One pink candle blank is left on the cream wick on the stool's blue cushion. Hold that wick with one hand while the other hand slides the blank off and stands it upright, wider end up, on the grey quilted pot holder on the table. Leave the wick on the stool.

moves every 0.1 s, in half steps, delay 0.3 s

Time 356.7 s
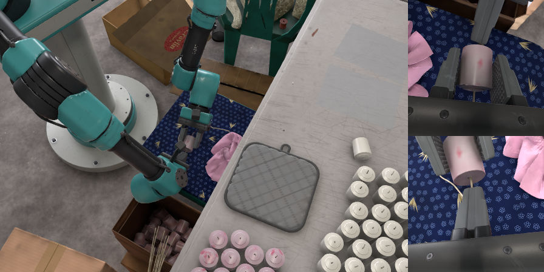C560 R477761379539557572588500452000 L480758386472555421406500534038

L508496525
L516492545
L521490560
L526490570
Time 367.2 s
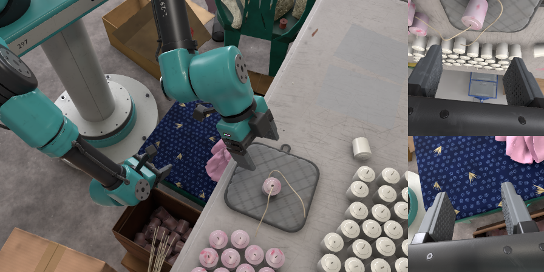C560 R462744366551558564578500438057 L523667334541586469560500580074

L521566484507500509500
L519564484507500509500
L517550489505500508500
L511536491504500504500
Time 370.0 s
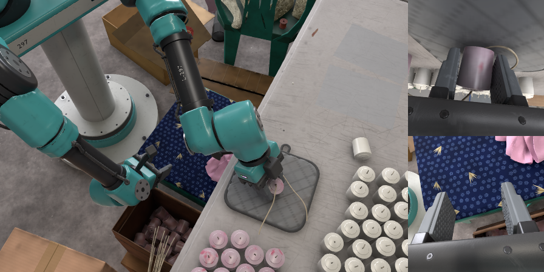C560 R462744366551558564578500438057 L532695326540586469561499579038

L493474509500502504500
L484458519503502510500
L473452532503502518500
L458452550500498530500
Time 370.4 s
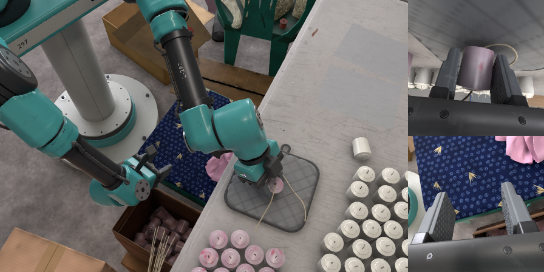C560 R462744366551558564578500438057 L531693327539587469562500579038

L443460563497494542500
L434474574496490548500
L430490578494486553500
L430506576494482551500
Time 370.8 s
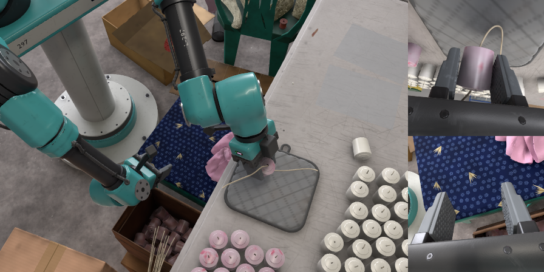C560 R462744366551558564578500438057 L524684335525592470560510579038

L432516576496480550500
L438530573498478548500
L441538567498476546500
L443546563498472546500
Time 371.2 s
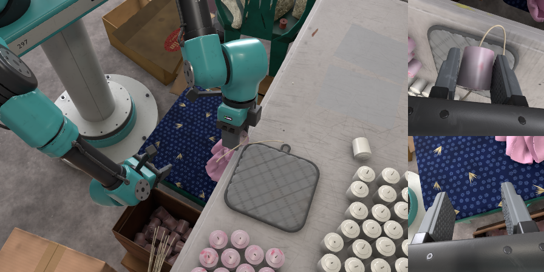C560 R462744366551557564578500438057 L508684353490594466540535585038

L451548558498470544500
L454556554497468542500
L460558547499466538500
R502500502 L463564543501464538500
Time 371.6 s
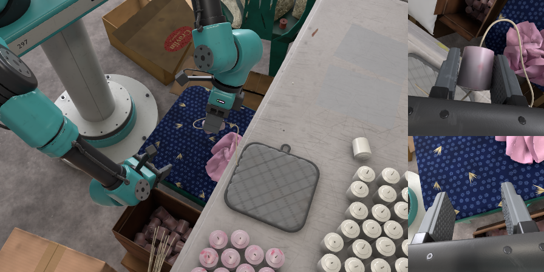C560 R462744366551558564578500438057 L497692366469587461512544589038

R506502503500498500500 L467566537503464536500
R511504507502496500500 L471570535503462536500
R513504509502494498500 L475572532503460534500
R515504509502494498500 L478574528505460532500
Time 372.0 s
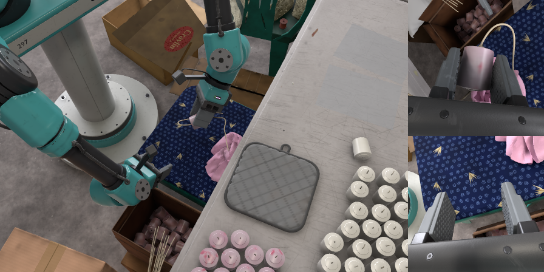C560 R462744366551558564578500438057 L488705376458576451476543587038

R519506510504492498500 L480578524504458530500
R521506514504492498500 L488576519504458528500
R523506516504490498500 L489578517506456528500
R521506514504490498500 L491580513508456525500
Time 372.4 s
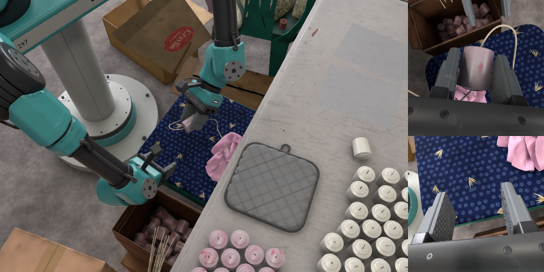C560 R465745368549556567581500441057 L483721382456567440442530576038

R519506512502492498500 L495582510508458523500
R517504509502494498500 L497584510508462519500
R515504509502496498500 L499584508507468515500
R510504505502496500500 L498566504505480510500
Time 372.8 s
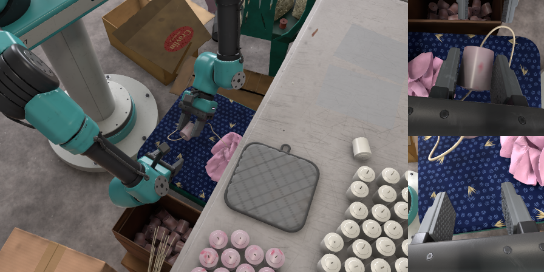C560 R470747372544553572585500448057 L480740386466563430414510550038

R508502503 L500548502502488506500
L500524500
hold
L502500500
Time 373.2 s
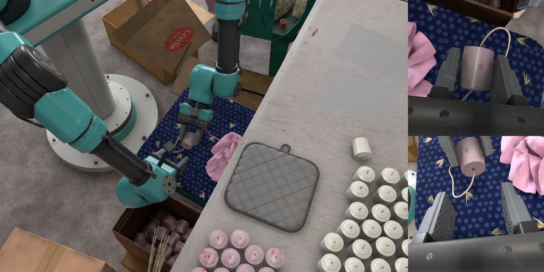C560 R473747373542552574587500450057 L480755387473563427406500535038

hold
hold
hold
hold
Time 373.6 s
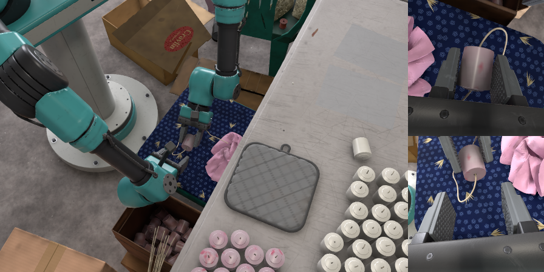C560 R473747373542552574587500450057 L480756387473563427406500534038

hold
hold
R503514510498502500507
R508528519496504502506
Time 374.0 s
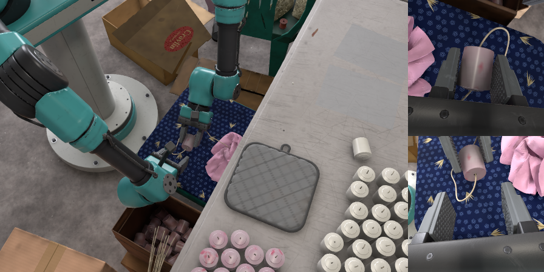C560 R473747373542552574587500450057 L480756387473563427406500534038

R510540525494506504500
R512542527494508502497
R510536525494508502500
R505524518496506502460
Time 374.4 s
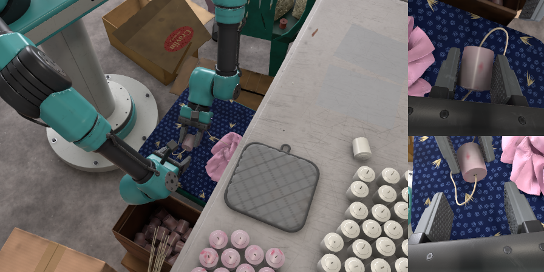C560 R474751376543554573586500449063 L480756387473563427406500534038

R503514508498502502460
R500508502498500500460
R500502500500500500460
R500500500500500500467
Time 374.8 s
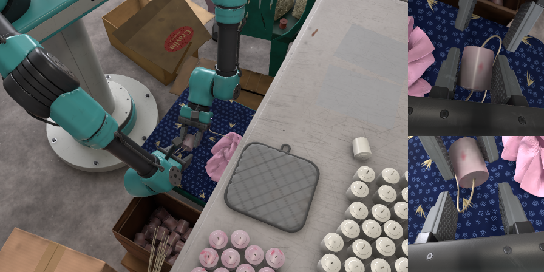C560 R476758381545557568583500445047 L480756387473563427406500534038

hold
hold
hold
hold
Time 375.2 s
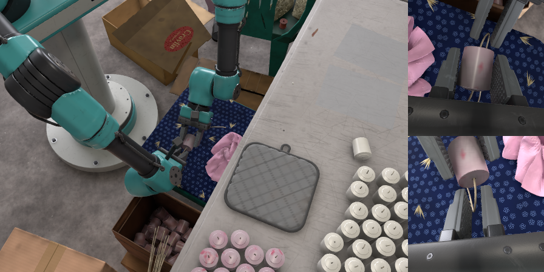C560 R476759381545557568583500445006 L480756387473563427406500534038

L505498512
L510496525
L518494543
L521494558
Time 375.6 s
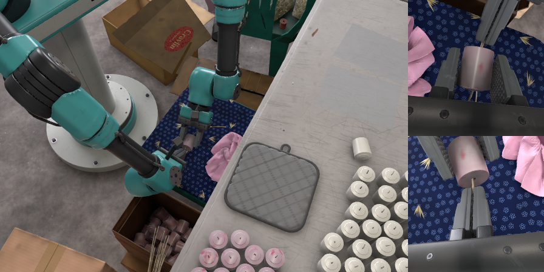C560 R476759381545557568583500445001 L481756388473563427406500534038

L528492572
L530490578
L530490578
L533490580
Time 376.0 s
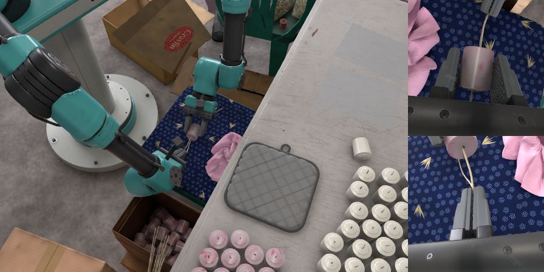C560 R476759381545557568583500445001 L486754400474563427406500534038

L530490578
L530490578
L532490578
L532492578
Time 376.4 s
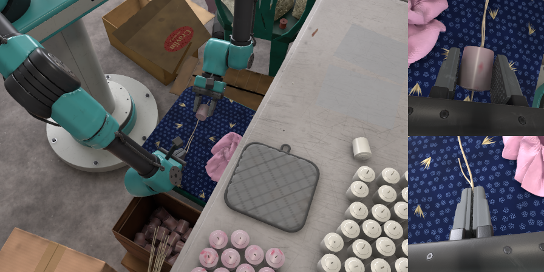C560 R476759381545557568583500445001 L492752415474563427406500534038

L530492572
L525492564
L518494547
L513496531
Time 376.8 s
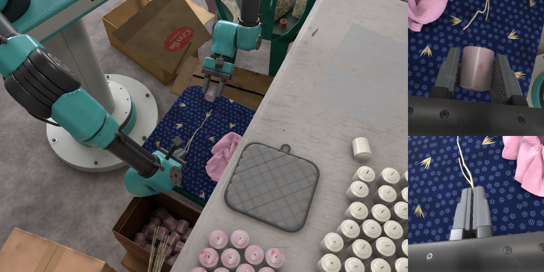C560 R476759381545557568583500445001 L500750434474563427406500534038

L507498515
hold
hold
hold
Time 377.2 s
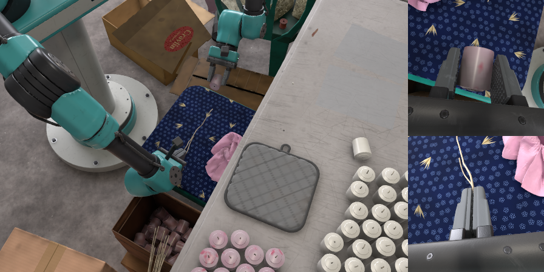C560 R476759381545557568583500445001 L503749442473563427406500534038

hold
hold
hold
hold
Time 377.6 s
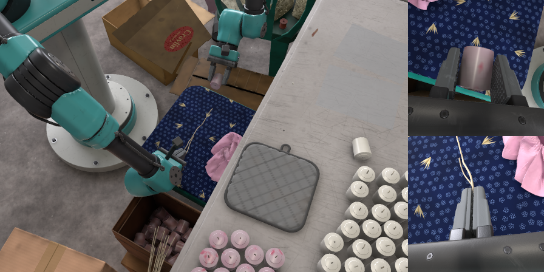C560 R476759381545557568583500445001 L503749442473563427406500534038

hold
hold
hold
hold
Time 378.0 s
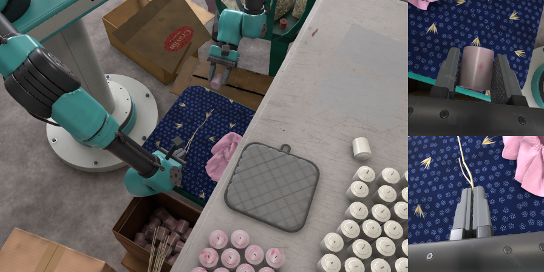C560 R476759381545557568583500445001 L503749442473563427406500534038

hold
hold
hold
hold
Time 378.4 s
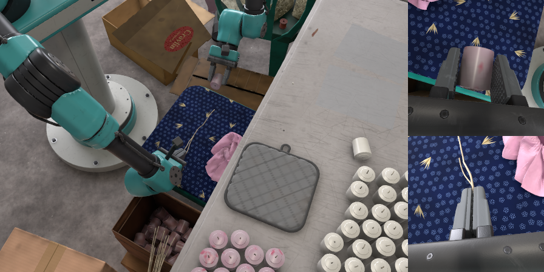C560 R476759381545557568583500445001 L503749442473563427406500534038

hold
hold
hold
hold
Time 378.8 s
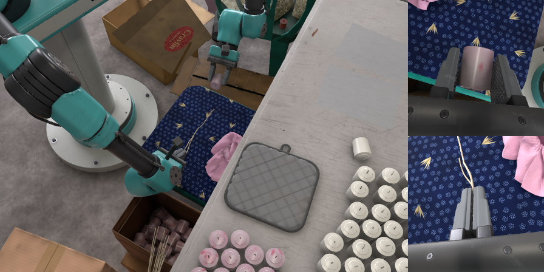C560 R476759381545557568583500445001 L503749442473563427406500534038

hold
hold
hold
R498506500503498508500 L500488496502506498500
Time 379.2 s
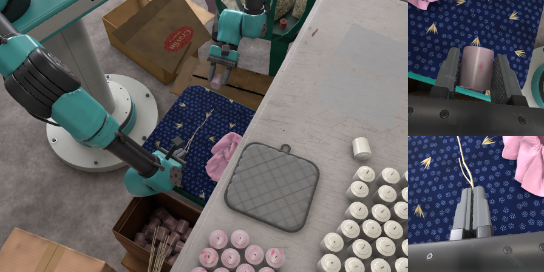C560 R476759381545557568583500445001 L503749442473563427406500534038

R496514502505498516500 L499472492502516494500
R496524502508496521500 L501454486501528490500
R494528502510492527500 L501442482503536486500
R492532505513492531500 L502432474507542481500
R492530505513494531500 L503428466508546479500
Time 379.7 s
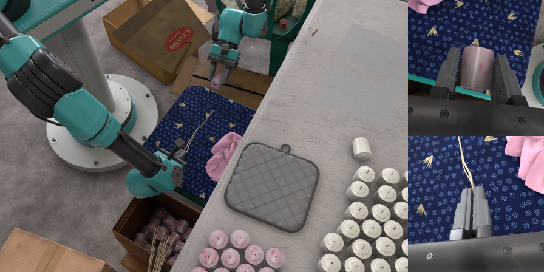C560 R476761381541559570584506446001 L503746441471564429408502539038

R494526504510494525500 L507428459508548477500
R496516502507496515532 L509432457508546475500
R498508500503498508500 L510434453508544473500
L510436449510544471500
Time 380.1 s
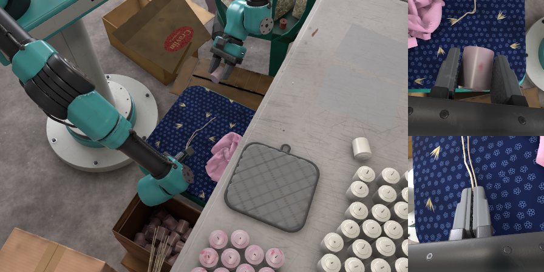C560 R474767381524559577583529452001 L503732436460571442425511565038

L512440445510542469500
R498500498500500500519 L515442441507542467500
R495492490498502496500 L517446436507540467500
R490482479497504492514 L518446430507538465500
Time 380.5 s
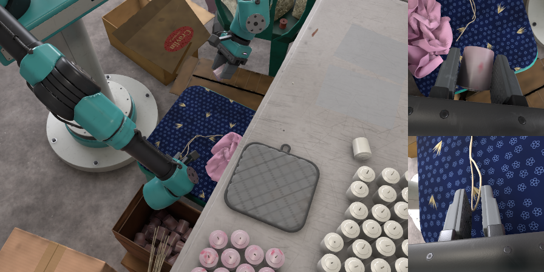C560 R474769382518558579581537454020 L505718426458582461455518587038

R481468465495506488500 L520446424507536463500
R474456458493508483506 L522452422505534461500
R471442462490512477500 L523452414503534460500
R469438470488512475500 L525456408501532458500
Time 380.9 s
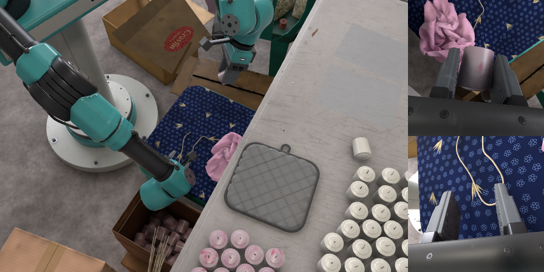C560 R472767378522559578581533452052 L510704410474594479493520598038

R470434474488512475500 L528458399498530456500
R470438478490512477500 L528464397497528458500
R476448482492510481500 L529466389494528456500
R485466487495506486503 L531472385490526457500
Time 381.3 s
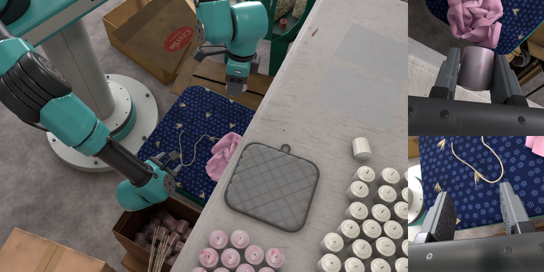C560 R466754371539560570581514443054 L515693390499599484523515596038

R492484495497502492500 L530482381488524457500
L530490381487524459500
R500500500500500500500 L530500381485522461500
L529510383483520463500
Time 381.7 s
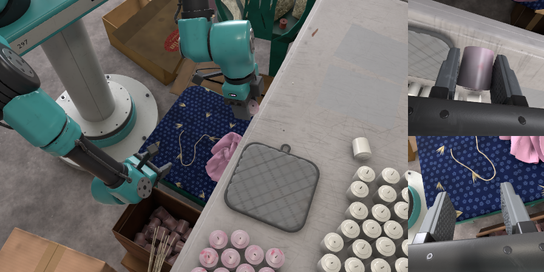C560 R461744367551558564578500438057 L521686366527594477546509589038

L525524394484514471500
L523532412484506481500
L517532436487502487500
L511524463491500491500
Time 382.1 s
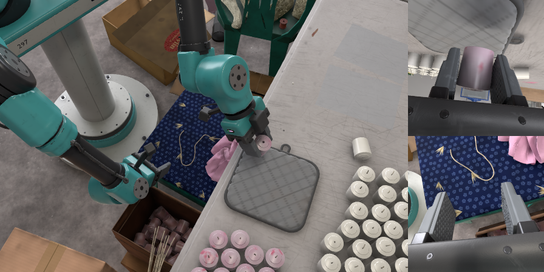C560 R461744367551558564578500438057 L527686340547580462560502580038

L507514483
hold
hold
hold
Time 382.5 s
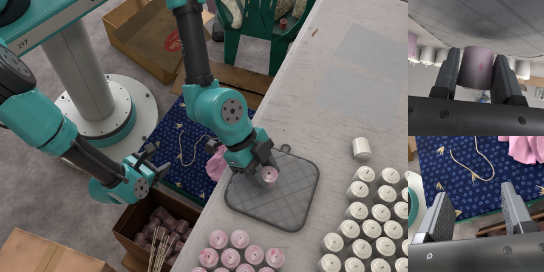C560 R461744367551558564578500438057 L529691329552573456562503579038

hold
L500506500
L500510500
L500512500
L502510500
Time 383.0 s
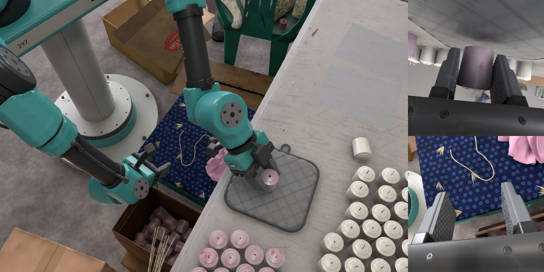C560 R461744367551558564578500438057 L529692328553572456562504579038

L502512500
L500512500
L500512500
L500510500
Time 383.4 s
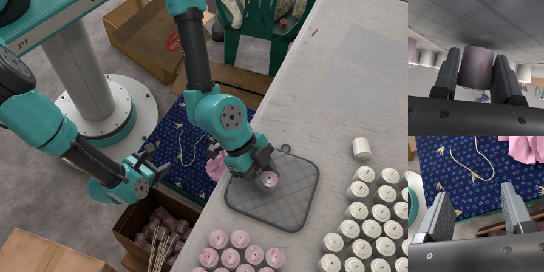C560 R461744367551558564578500438057 L530694328553572456562503579038

L500512500
L500500500
hold
hold
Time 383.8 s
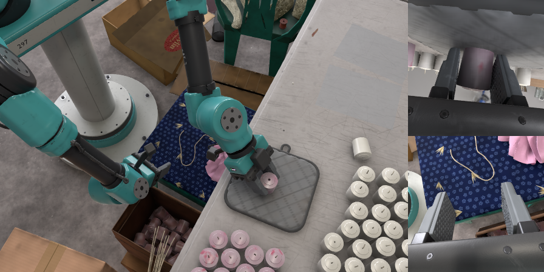C560 R461744367551558564578500438057 L530696328553572456561503579038

hold
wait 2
L500500500500500500520
hold
hold
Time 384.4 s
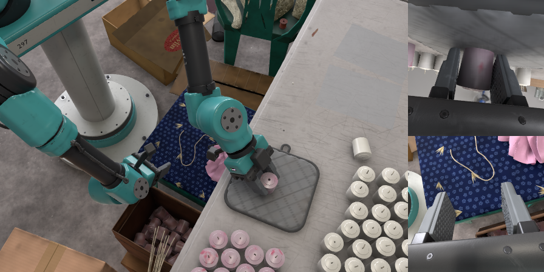C560 R461744367551558564578500438057 L530696328553572456562504579038

hold
L496496502500500500507
L491482509
L483462515500500500510
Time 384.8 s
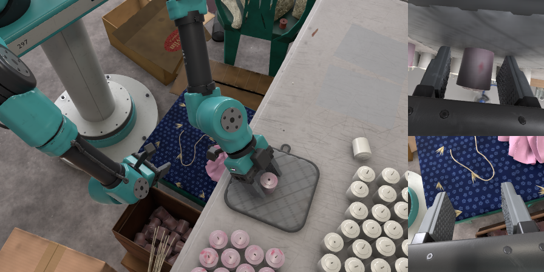C560 R461744367551558564578500438057 L530696328553572456561503579058

L472438522
L464424529
L462416531
L466422529
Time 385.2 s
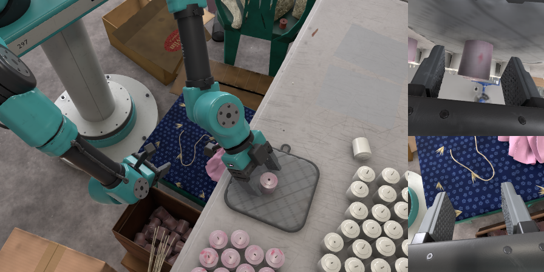C560 R461744367551558564578500438057 L528692330553572456561504579074

L474438522
L485464513
L492482505
L498494502
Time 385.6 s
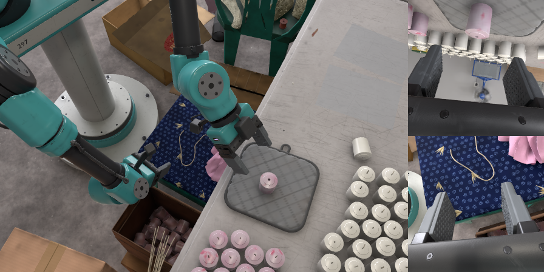C560 R461744367551558564578500438057 L520675336553572455562504579075

hold
L500500500
hold
hold
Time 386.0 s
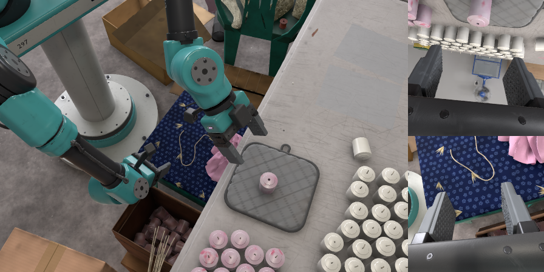C560 R461744367551558564578500438057 L518670338553572455562504579075

hold
hold
hold
hold
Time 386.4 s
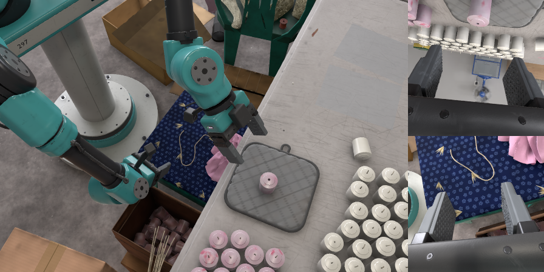C560 R461744367551558564578500438057 L518670338553572456562504579075

hold
hold
hold
hold
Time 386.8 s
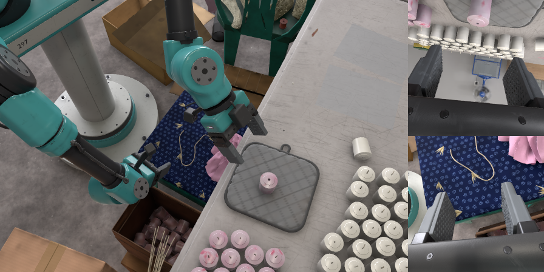C560 R461744367551558564578500438057 L518670338553572456562504579075

done
